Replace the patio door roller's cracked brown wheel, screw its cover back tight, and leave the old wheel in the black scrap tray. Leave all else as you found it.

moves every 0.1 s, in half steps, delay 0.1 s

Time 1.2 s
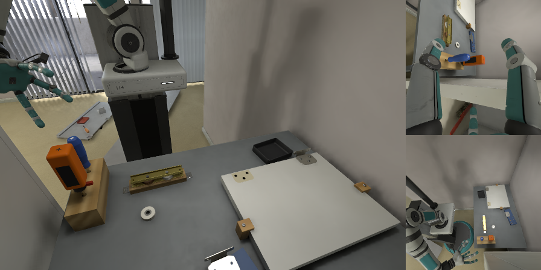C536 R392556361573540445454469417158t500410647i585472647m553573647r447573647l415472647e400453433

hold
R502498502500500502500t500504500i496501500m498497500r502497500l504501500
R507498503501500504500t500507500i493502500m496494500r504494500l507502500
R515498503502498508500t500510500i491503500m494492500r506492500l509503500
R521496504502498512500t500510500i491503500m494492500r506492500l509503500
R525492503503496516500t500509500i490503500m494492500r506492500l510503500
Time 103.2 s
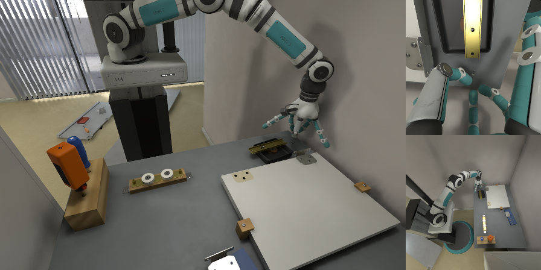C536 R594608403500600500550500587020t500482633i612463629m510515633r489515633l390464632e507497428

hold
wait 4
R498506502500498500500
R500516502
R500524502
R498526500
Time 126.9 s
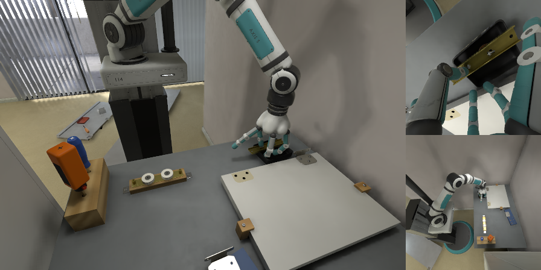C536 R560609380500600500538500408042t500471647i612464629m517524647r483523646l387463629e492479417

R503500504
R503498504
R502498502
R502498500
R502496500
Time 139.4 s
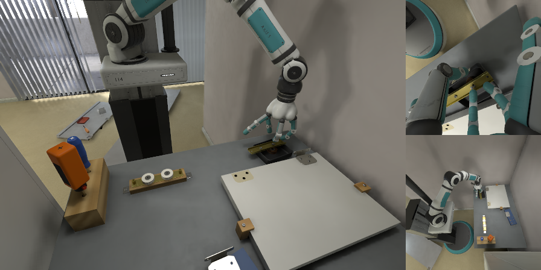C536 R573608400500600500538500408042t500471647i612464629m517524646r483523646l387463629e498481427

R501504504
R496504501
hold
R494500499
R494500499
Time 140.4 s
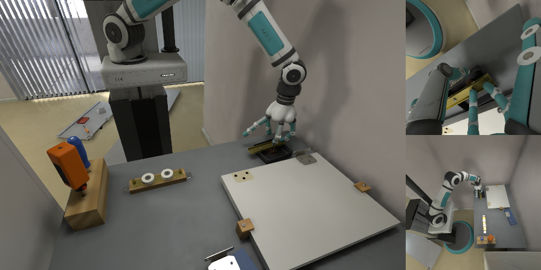C536 R573610400500600500538500408042t500471647i612464629m517524646r483523646l387463629e499482426

R494496503
hold
hold
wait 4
R498496500
R500492500
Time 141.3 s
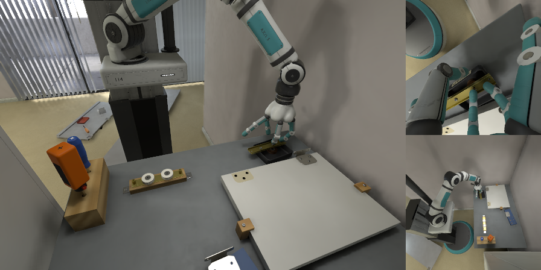C536 R573610400500600500538500408042t500471647i612464629m517524646r483523646l387463629e498481426

R502488500
R504486499
R502488500
R500494500
hold
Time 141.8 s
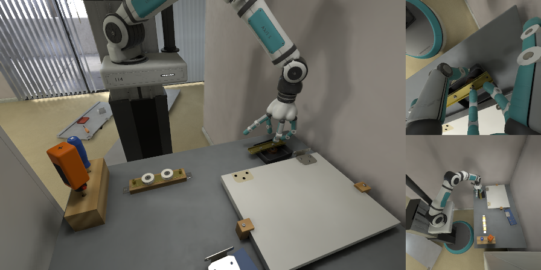C536 R574608400500600500538500408042t500471647i612464629m517524646r483523646l387463629e498481427

R498498500
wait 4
R500502502
R502506502
R500508502
R498506502
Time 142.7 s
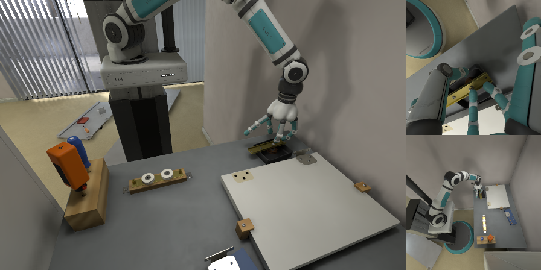C536 R574608399500600500538500408042t500471647i612464629m517524646r483523646l387463629e499482426

R498504500
R496502501
R494500499
R494498499
R492498500
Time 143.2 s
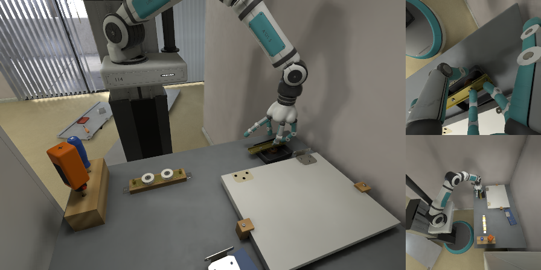C536 R574610399500600500538500408042t500471647i612464629m517524646r483523646l387463629e499483426

hold
R494498501
hold
hold
hold
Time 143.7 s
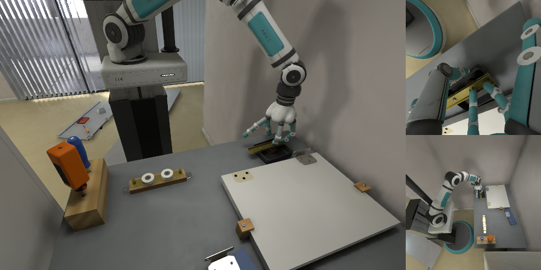C536 R573610399500600500538500408042t500471647i612464629m517524646r483523646l387463629e499482426

hold
hold
hold
hold
hold
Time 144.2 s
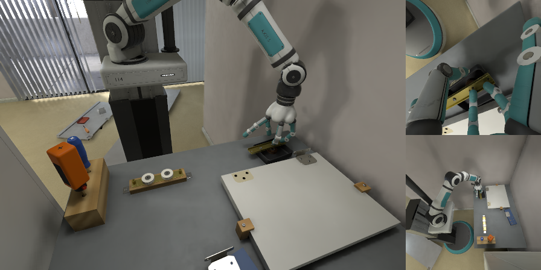C536 R573610399500600500538500408042t500471647i612464629m517524646r483523646l387463629e499482426

R496498503
R494498503
R493498505
hold
hold
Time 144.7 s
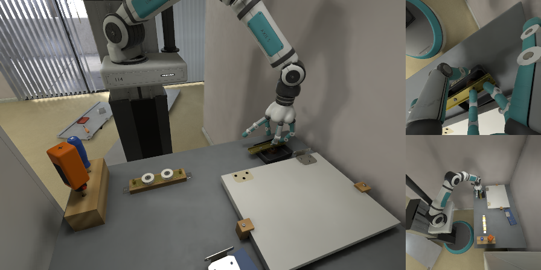C536 R573610400500600500538500408042t500471647i612464629m517524646r483523646l387463629e499482426

R496498503
hold
hold
hold
hold
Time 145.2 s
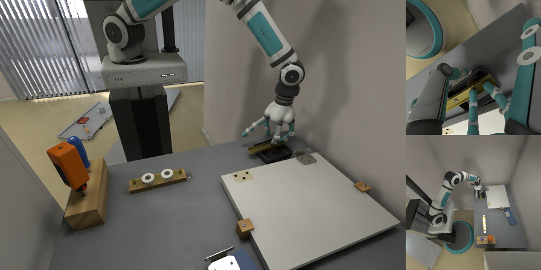C536 R572610400500600500538500408042t500471647i612464629m517524646r483523646l387463629e499482426

hold
R498492500
R498488500
R497482496
R495478493
R495484495
R496494499
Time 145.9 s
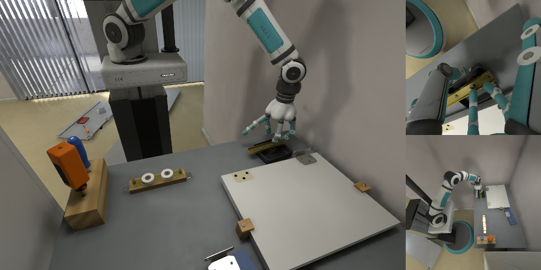C536 R572607399500600500538500408042t500471647i612464629m517524646r483523646l387463629e497480426

hold
hold
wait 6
R501502506
R502508510
R502512510
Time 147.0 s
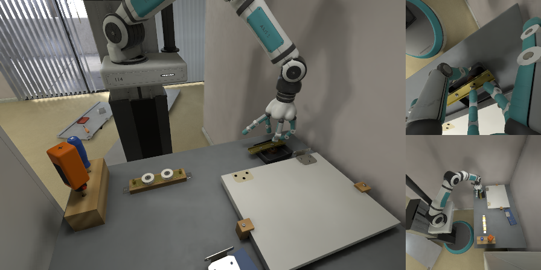C536 R573608399500600500538500408042t500471647i612464629m517524646r483523646l387463629e497480426

R502510508
R499504504
R496502501
R494500499
R493500497
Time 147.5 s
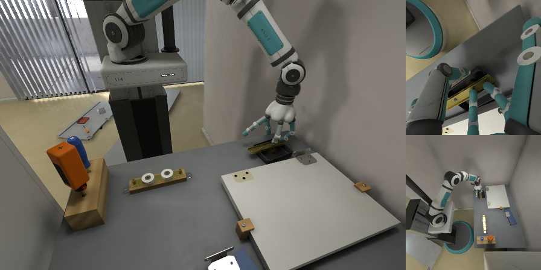C536 R573610400500600500538500408042t500471647i612464629m517524646r483523646l387463629e499482427

R493498497
R494498499
hold
hold
hold
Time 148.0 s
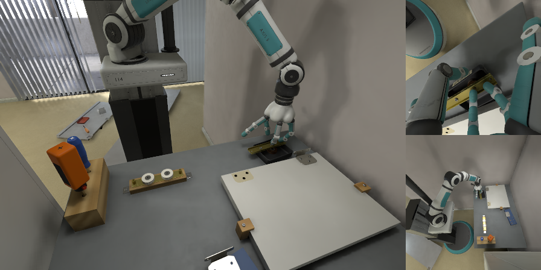C536 R572610400500600500538500408042t500471647i612464629m517524646r483523646l387463629e498481426

hold
hold
hold
R498494500
R498490500
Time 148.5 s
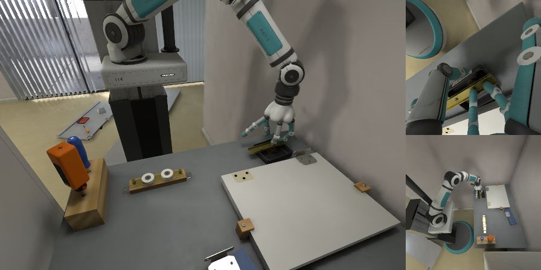C536 R572610400500600500538500408042t500471647i612464629m517524646r483523646l387463629e498481426

R493482497
R491478494
R493484493
hold
hold
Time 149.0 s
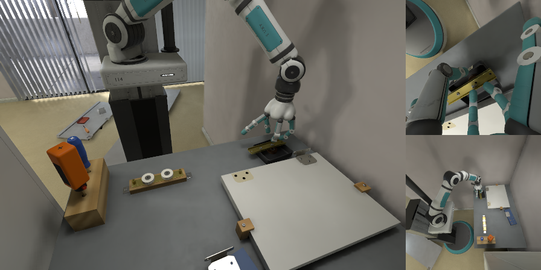C536 R571607398500600500538500408042t500471647i612464629m517524646r483523646l387463629e497479426

hold
R496498503
hold
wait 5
R496504499
R493510497
